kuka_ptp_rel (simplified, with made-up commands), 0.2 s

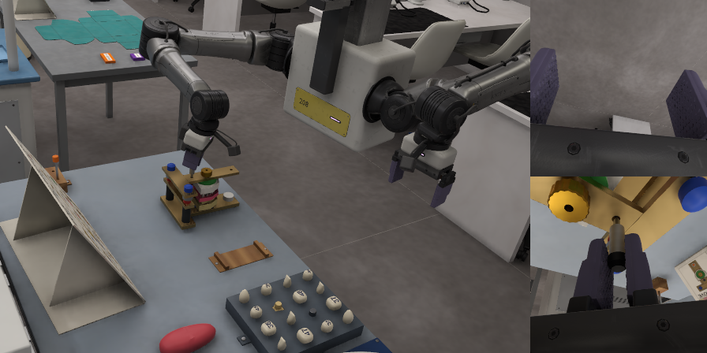R joints 97 26 -100 111 -94 90 143, 470 -83 159, 11 -17 -98, 85 53 0, 14. L joints 13 131 -13 118 128 -75 13, 333 474 346, 0 0 -100, 0 -100 0, 94. Torso joints 344. Base. Camera 1303 960 948, -62 -58 -52, -73 67 13

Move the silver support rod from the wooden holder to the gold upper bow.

R: PTP_REL {A1 -0.78, A2 -0.02, A3 -0.49, A4 -0.03, A5 -0.93, A6 -0.51, A7 0.16}
R: GRIP(0.0)
